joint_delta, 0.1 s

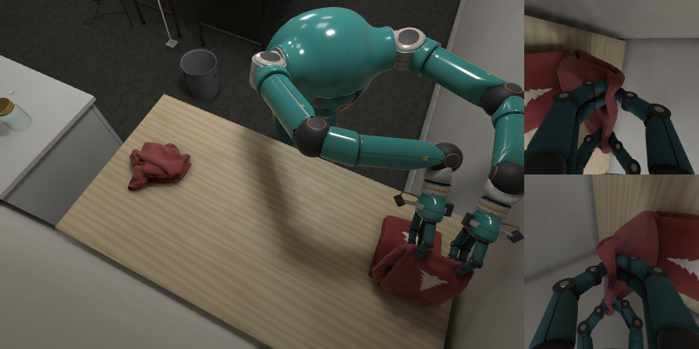R joints 135 29 -84 70 57 -92 -80, 703 -4 205, 71 -30 -64, -52 38 -76, 4, tips 0 -11 144, 12 10 146, -12 10 146. L joints 120 56 -69 72 -93 51 10, 765 71 210, 62 -46 -64, 52 -38 77, 4, tips 0 10 144, 12 -11 145, -12 -11 145. Torso joints 334. Base. Camera 763 -426 950, -43 12 -90, 24 97 1

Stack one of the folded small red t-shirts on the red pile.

R491492500518498490523496t500508497i500493498m500494498 L482528497546488490521496t500493497i500505498m500505498 B500500500
